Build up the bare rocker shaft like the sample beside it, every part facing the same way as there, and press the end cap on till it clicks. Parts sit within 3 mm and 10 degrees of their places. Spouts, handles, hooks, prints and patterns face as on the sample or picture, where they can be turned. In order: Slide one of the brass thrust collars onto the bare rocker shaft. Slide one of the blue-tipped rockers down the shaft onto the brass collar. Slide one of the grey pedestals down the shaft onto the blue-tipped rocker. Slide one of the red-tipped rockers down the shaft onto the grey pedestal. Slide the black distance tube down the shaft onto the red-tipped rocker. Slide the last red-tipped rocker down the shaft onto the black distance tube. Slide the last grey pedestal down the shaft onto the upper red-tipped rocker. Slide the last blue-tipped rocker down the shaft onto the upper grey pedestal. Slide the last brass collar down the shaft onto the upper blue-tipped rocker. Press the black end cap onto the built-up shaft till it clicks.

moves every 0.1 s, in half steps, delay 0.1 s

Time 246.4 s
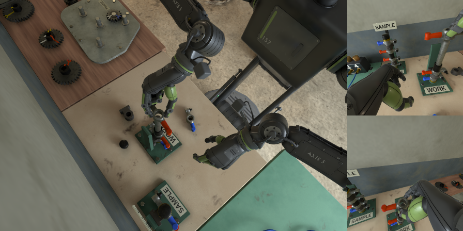C568 R495633305501587450400500499014t515527624i515566625m506545563r490542556l478542551e495601402 L529665290462587531564500577030t515485624i515422625m506457574r490460566l479461560e630619255

hold
R499496504
hold
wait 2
R497500504500494500500
R495504503498490498500
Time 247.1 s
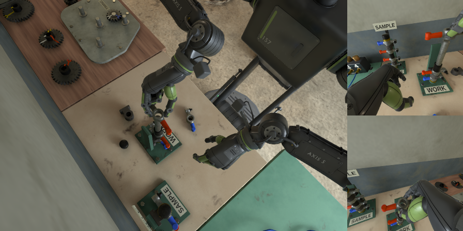C568 R495633305501587450400500499014t515527624i515566625m506545563r490542556l478542551e495601402 L529665290462587531564500577030t515485624i515422625m506457574r490460566l479461560e630619255

R495506503496488497500
R497506504498490498500
R499508504498494498500
R502512502
R502522502
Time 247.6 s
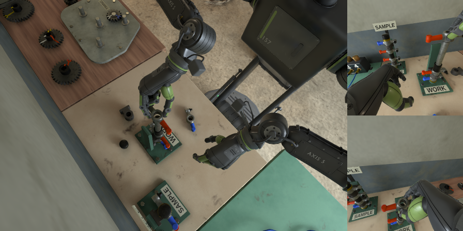C568 R494635305507586449400502490014t515527624i515566625m506545563r490542556l478542551e494604405 L529665290462587531564500577030t515485624i515422625m506457574r490460566l479461560e630619255

R502534502
R500552502
R500566502e496528497
R499570504
R499562504
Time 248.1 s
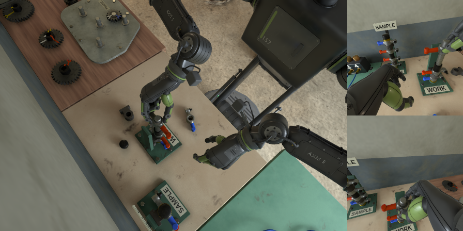C568 R494645305507586449401502490014t515527624i515566625m506545563r490542556l478542551e493610406 L529665290462587531564500577030t515485624i515422625m506457574r490460566l479461560e630619255

R501546504
R502532502t500511497i501490498r500501500
R500516502t500504499i500497499r500501500
Rt500499500i500501500r500499500
Rt500497500i500503500r500499500
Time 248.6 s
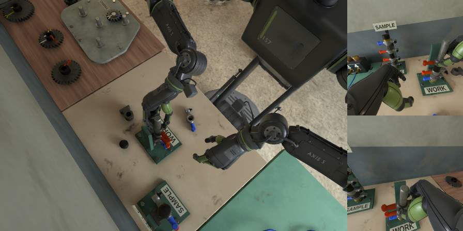C568 R494659305507586449401502490015t515526624i515566625m506545563r490543556l478542551e492616406 L529665290462587531564500577030t515485624i515422625m506457574r490460566l479461560e630619255

Rt500495500i500505500
R502500502t500494500i500507500m500499505r500499504l500498503
Rt500496500i500505500m500499506
R502494502m500500506r500499507l501498506 L499498506
R501472504m500500506 L491502527
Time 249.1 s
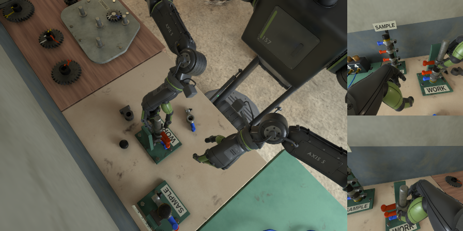C568 R494659305507586449400502490024t515520624i515573625m506544567r490541559l478540553e492616406 L529665290462587531564500577030t515485624i515422625m506457574r490460566l479461560e630619255

R499452514m500499505r500500504l500500502e500474512 L480506551498500498500
R494452546m500499504l500500502e496472542 L470510576
R485462579t500498500i500502500r500500502l500499502e494480574 L463514591498500498500
R472480595500502500500l501499503 L459516600496500497500
R462494595500504502500t500499500r500500502 L459516600e397510542
